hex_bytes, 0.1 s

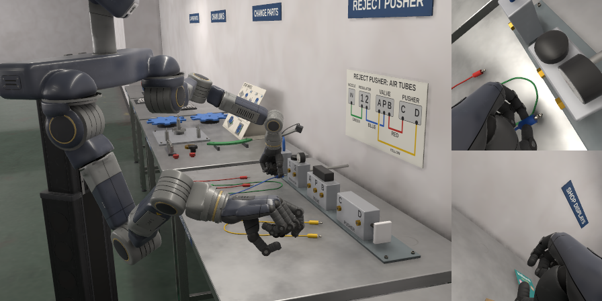R 101 403 838, 57 79 -22, 81 -58 2, 14, tips 17 26 106, 17 67 107, 6 44 75, -10 40 66, -22 39 59. L 178 587 1782, 16 94 -31, 25 -35 -90, 0, tips 17 -36 105, 19 -57 108, 6 -45 63, -10 -42 56, -22 -42 51. Base. Camera 631, -1 25 97, 100 4 0

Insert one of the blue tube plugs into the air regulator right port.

800800800800800800DA280080080080080080080080080080080080080080080084780D8048017BE7C4FFF800800800800800800800800800800800800800800800800800800
